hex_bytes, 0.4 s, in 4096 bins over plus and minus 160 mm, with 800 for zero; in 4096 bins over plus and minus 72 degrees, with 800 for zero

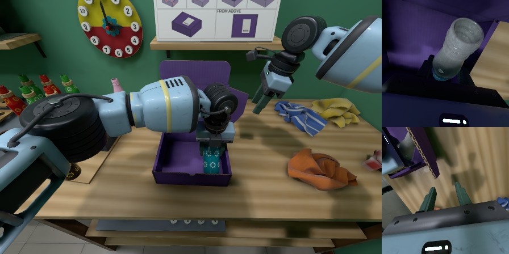R 217 278 404, -18 98 9, 21 -5 98, 46. L 70 410 313, 0 100 0, 100 0 -3, 54. Base. Head 0 43. Camera 1250, 0 68 73, 100 0 0

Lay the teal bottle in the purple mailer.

80080080080080080095282F7FF9B9800800800916800800800800800
